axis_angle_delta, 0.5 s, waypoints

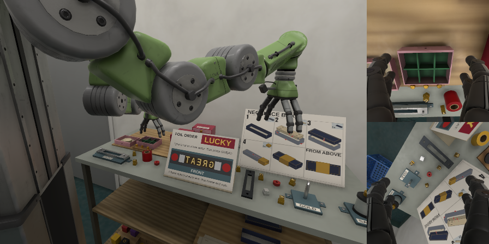R 635 36 279, 0 0 -100, 0 100 0, 126, tips 18 -74 147, 18 74 147, -18 74 147, -18 -74 147. L 243 587 84, 0 -1 -100, 73 -69 0, 126, tips 18 74 147, 18 -72 147, -18 -71 148, -18 72 147. Base. Camera 142 -448 456, 27 92 -28, 96 -28 1

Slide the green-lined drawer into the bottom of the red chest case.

right position: 0.0 0.0 0.0; rotation: -0.37 -0.93 -0.04 0.1
left position: -0.5 0.3 -1.2; rotation: 0.15 0.02 0.99 2.7; thumb: 0.0 0.1 0.0; index: 0.0 -0.2 -0.1; middle: 0.0 -0.3 -0.1; ring: 0.0 0.2 -0.1
base: 0.0 0.0 0.0
